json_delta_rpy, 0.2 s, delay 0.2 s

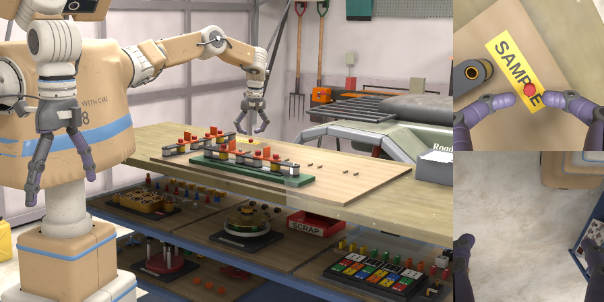R 309 -354 188, 0 0 -100, 0 100 0, 126, tips 0 -74 146, 0 74 147. L 178 798 42, -13 12 -99, 71 70 -1, 27, tips 0 22 130, 0 -22 131. Base. Camera 928 -1062 469, -40 88 -24, 91 42 1

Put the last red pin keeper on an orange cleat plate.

{"left": {"position": {"x": 0.3, "y": 0.3, "z": -9.7}, "rotation": {"roll": 0.2, "pitch": -0.3, "yaw": 0.5}}}
